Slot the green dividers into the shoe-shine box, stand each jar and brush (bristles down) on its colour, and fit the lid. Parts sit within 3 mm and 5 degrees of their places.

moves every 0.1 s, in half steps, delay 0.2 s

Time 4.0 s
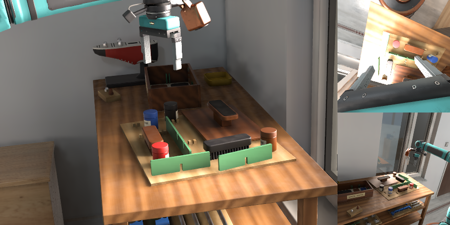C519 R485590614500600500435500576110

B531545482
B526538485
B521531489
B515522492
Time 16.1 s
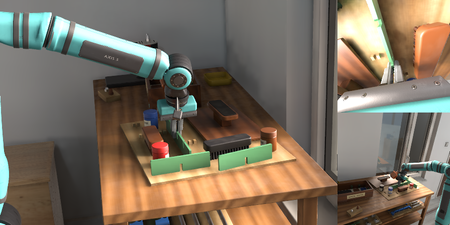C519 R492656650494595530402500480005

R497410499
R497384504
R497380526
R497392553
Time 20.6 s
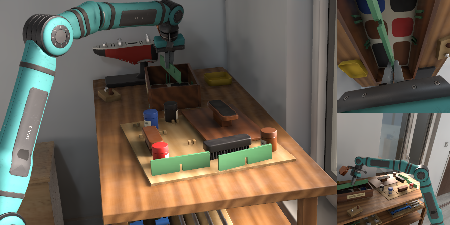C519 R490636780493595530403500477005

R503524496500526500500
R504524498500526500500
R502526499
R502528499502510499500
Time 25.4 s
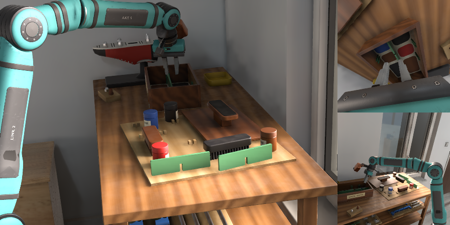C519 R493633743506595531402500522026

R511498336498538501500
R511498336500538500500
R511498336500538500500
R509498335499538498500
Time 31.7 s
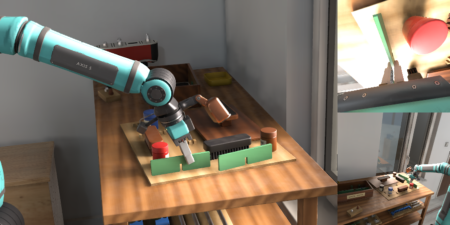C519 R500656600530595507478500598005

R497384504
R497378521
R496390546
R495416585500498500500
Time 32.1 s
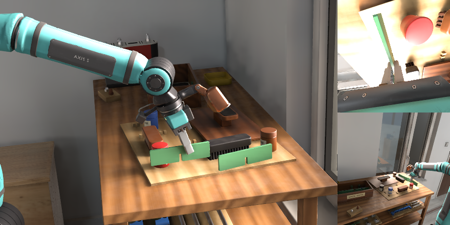C519 R500644600530595507478500598005

R494442619
R494464643
R492480653500498500500
R490490658502496499500
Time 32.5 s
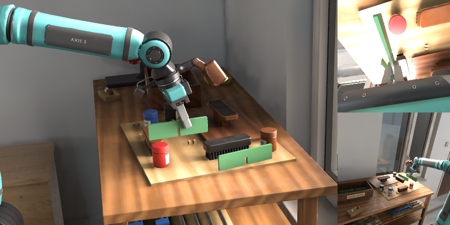C519 R500631613530595506478501598005

R490496658
R491498660
R491498660
R491498660503498501500
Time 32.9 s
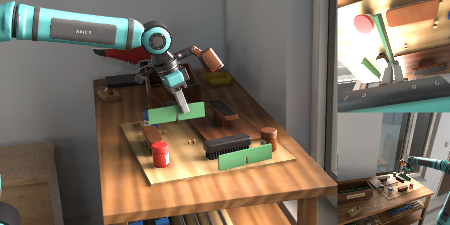C519 R500630636530595507476501597005

R491498660503496501500
R491500660
R491500660
R492498662500496500500
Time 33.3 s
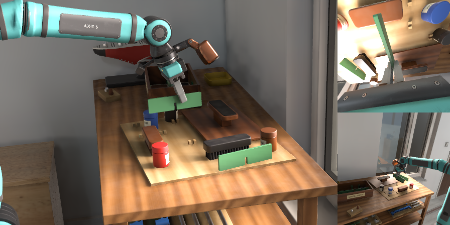C519 R499630660530595507475500597005

R492498662
R493498659
R491498660502498499500
R491500660
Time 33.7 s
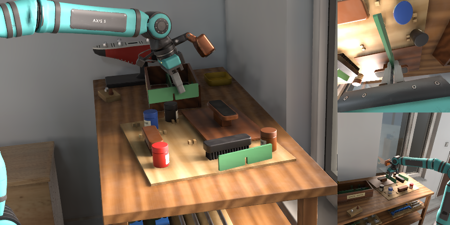C519 R499630684530595507474501597005

R491498660502496499500
R493500659
R492498657
R492498657
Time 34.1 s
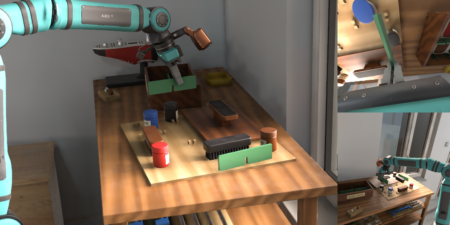C519 R498630708530595508473501596005

R492498657503498501500
R492498657503496501500
R493498659
R493498659
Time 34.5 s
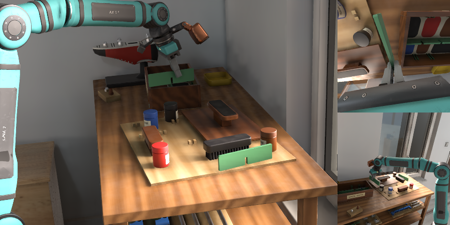C519 R498630732530595508472501596005

R492500657500498500500
R493504650
R494510639502498499500
R494516612502498499500
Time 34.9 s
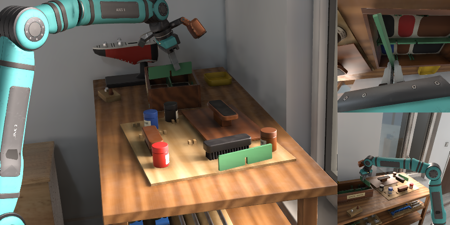C519 R497630757530595509470500596005

R495520580
R498514546
R499508521
hold
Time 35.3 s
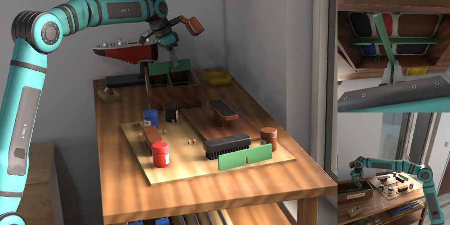C519 R497633774530595509469500595005

hold
hold
hold
hold
R500496496
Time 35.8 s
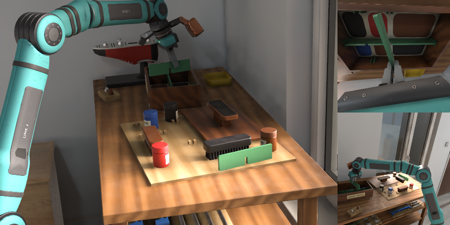C519 R497634776530595509469500595005

R502496495
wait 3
R500506496
R500514496
R499520494500506500500
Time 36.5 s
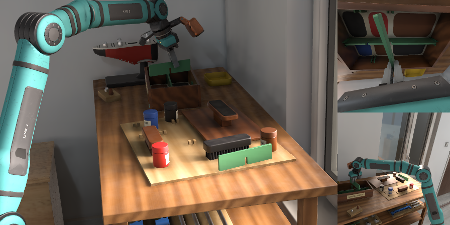C519 R497634775530595509469500595005

R501522493500516500500
R500524491500530500500
R501524488500540500500
R501526488500536500500
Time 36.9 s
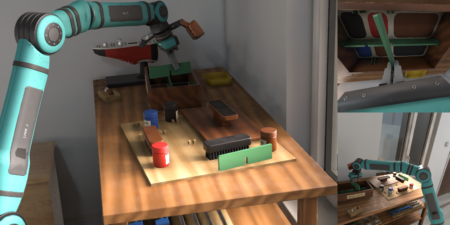C519 R497637775530595508473500596005

R500526491500528500500
R501528493
R500530496
R501538497
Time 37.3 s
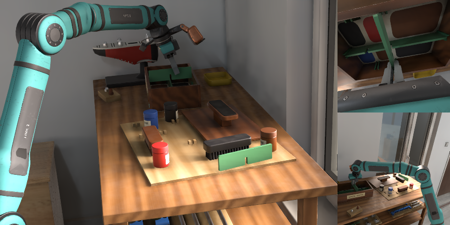C519 R497641774531595503491500600005

R499544498
R499552498
R500554496
R500546496
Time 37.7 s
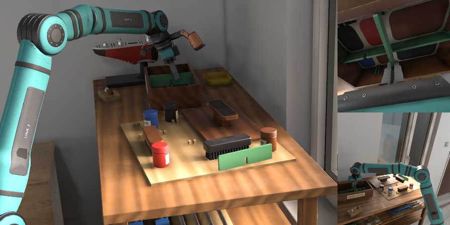C519 R497648774531595502493500600005

R500534496
R498520496
hold
hold
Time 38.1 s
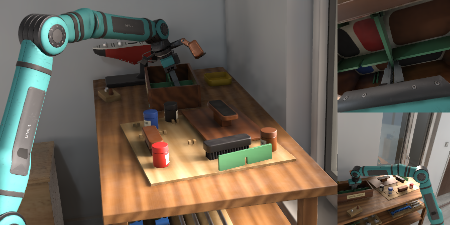C519 R497655774531595502493500600005

R501498497
hold
hold
R501498497500500500511
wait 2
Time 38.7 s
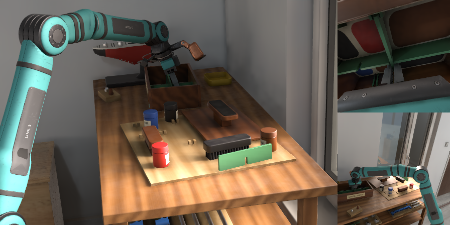C519 R497656774531595502493500600005

hold
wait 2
R499474498
R499448498
R499412498
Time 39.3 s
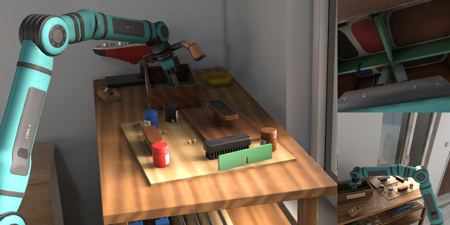C519 R498656774531595502493500600016

R501388493
R505390473
R511406446500498500500
R520434408500496500500
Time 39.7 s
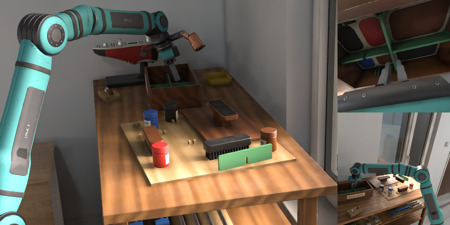C519 R498642773531595502493500600016

R527456378500494500500
R532474355500492500500
R534486346500492500500
R535492343500492500500
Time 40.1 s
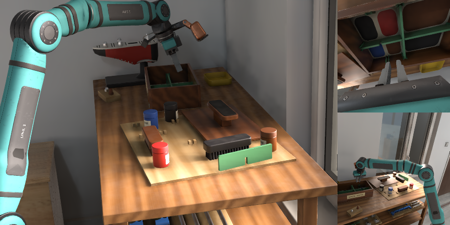C519 R501634758531595503490500600016

R535496343500492500500
R535496343500492500500
R534498341499492498500
R534498341499492498500
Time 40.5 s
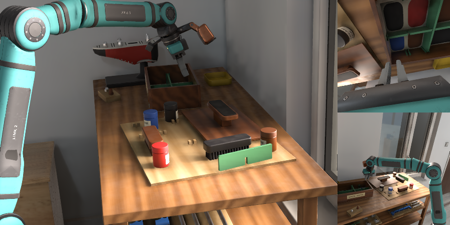C519 R506633734531595505486500599016

R534496341499492498500
R534496341499492498500
R535498343500492500500
R533498344500492500500
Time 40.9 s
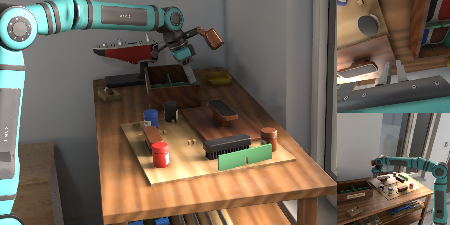C519 R511633710531595506481500598016

R535498343500492500500
R533498344499494498500
R534496341499492498500
R532496342499492498500
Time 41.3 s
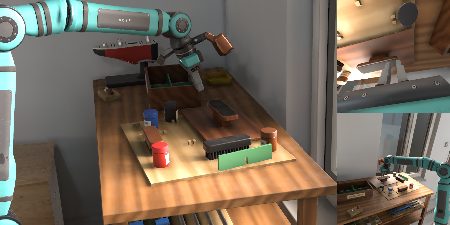C519 R516633687531595508477499597016

R534496341499492498500
R533498344499492498500
R533498344499492498500
R533498344
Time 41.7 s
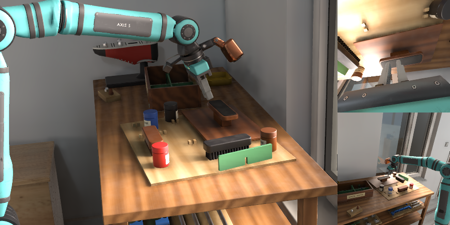C519 R521633663531595509473499596016

R533498344498492501500
R533498344498492501500
R533498344500492500500
R533498344499492498500
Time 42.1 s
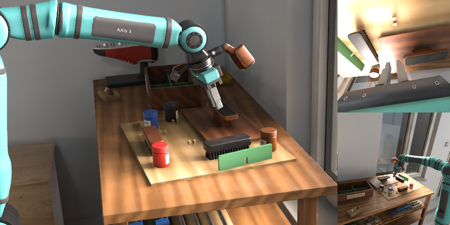C519 R526633639530595510469499595016

R533500344499492498500
R532506351
R530514361499494498500
R522522389
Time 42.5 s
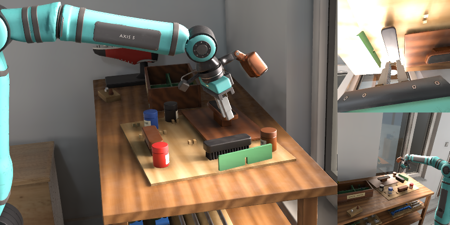C519 R531634616530595512465499594016

R515526421
R507522454
hold
hold
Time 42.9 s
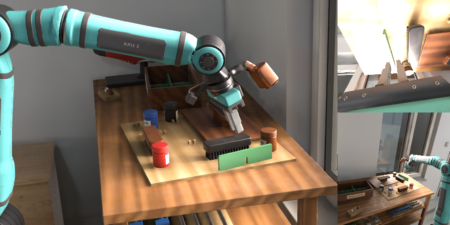C519 R534637601530594513463499593016

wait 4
R496496502
R495496504
hold
hold
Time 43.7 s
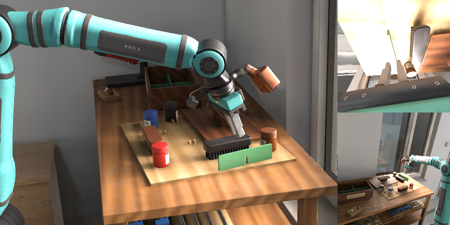C519 R534638600530594512463500593016

hold
hold
R497518499500500500510
R497540499
R497564499
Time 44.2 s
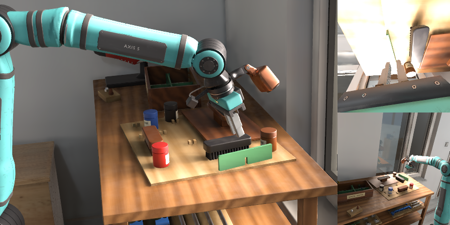C519 R534638601530594512463500593016

R498574501
R498572501
R498564501
R496550500
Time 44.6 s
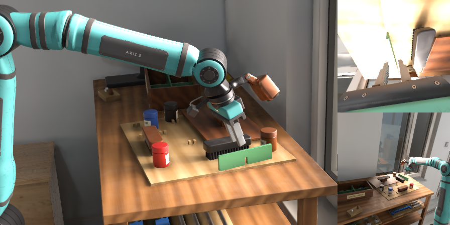C519 R534647600530595512463500593026

R497534499
R496518500
hold
R498500501
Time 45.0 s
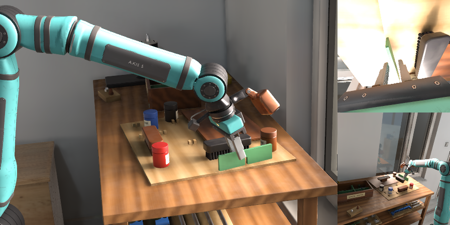C519 R534655600530595512463500593026

hold
hold
R498496501500500500474
hold
hold
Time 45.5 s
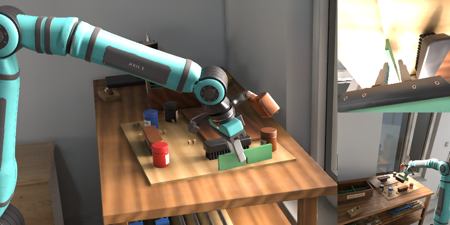C519 R534656600530595512463500593025

hold
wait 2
R497476499
R497452499
R497414499
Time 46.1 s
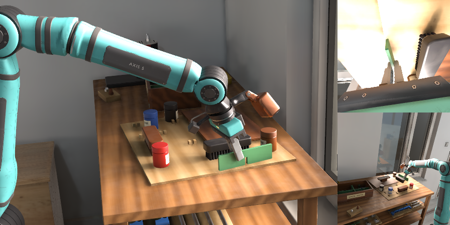C519 R534656601530595512463500593005

R495386504
R492380520
R484390541
R472416576
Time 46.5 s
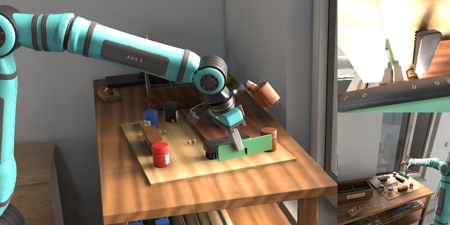C519 R534644601530595512463500593005

R463440607
R455464631500502500500
R452478644
R449488647
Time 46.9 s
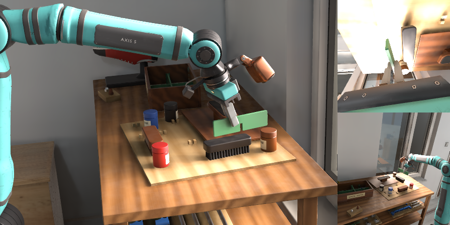C519 R531632612530595512464500593005

R448492648
R448496648
R448496648502502499500
R450498649
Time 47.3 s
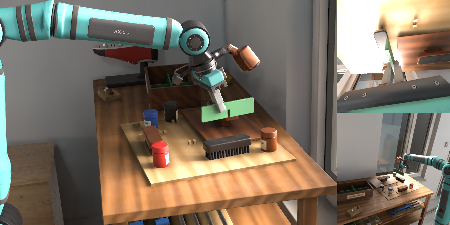C519 R524630634530595511465500593005

R450498649
R450496649
R449496650
R449496650500502500500
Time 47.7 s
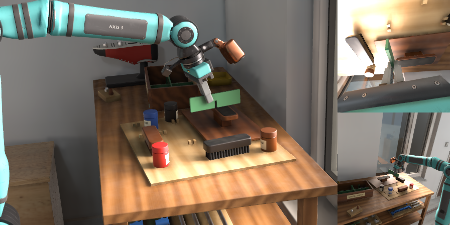C519 R517630656531595511465500594005

R449496650
R450498649
R449498647
R449498647503502501500
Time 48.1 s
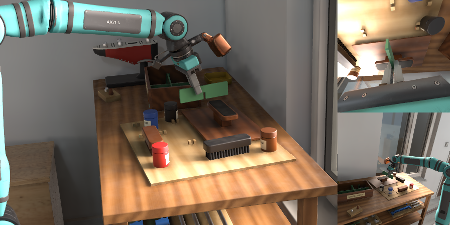C519 R510630679531595510466501594005

R449496647
R448496648
R449498650
R450498649
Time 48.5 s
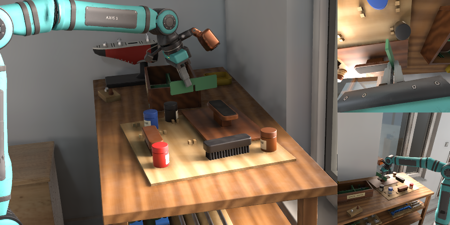C519 R503630701531595510467500594005

R449498647500502500500
R449500647
R450500644
R453504641
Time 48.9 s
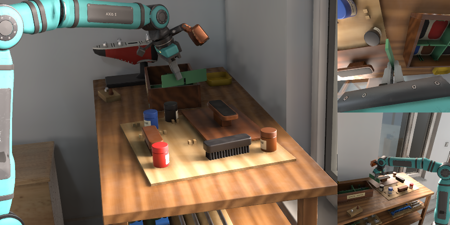C519 R496630724531595510468500595005

R457508630
R464516604
R474520575
R483516544
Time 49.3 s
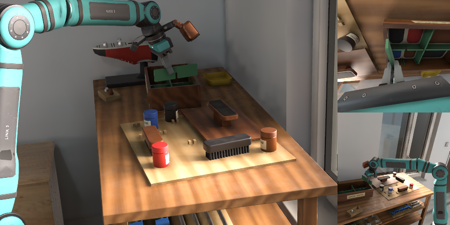C519 R490631745531595509468501595005

R492508520502502499500
hold
hold
hold
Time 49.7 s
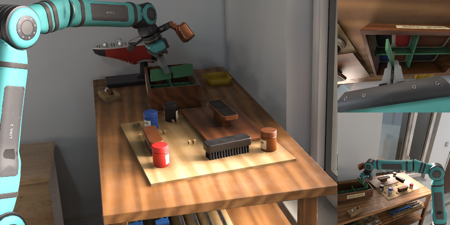C519 R487634753531595510469500595005

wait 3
R502496495
hold
R502498495
R500498496
hold
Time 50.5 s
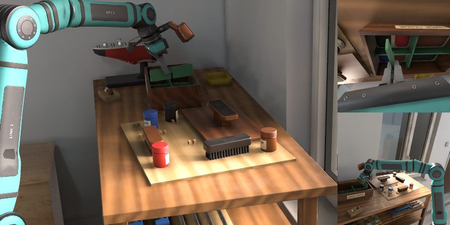C519 R487634753531594510469500595005

hold
R499504498
R499512498
R500520500502508499500
R498524501502516499500
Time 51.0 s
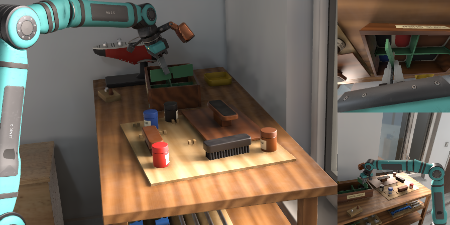C519 R487634753531594510469500595005

R497524504502530499500
R498526505500538500500
R497526504500536500500
R499526503498528501500
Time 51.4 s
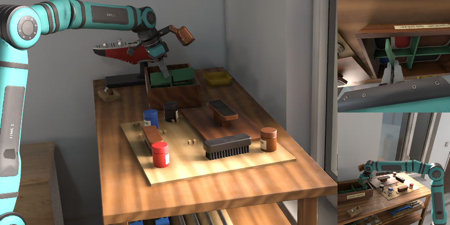C519 R487638753532594508478500598005

R498528501
R499530498
R499538498
R499544498
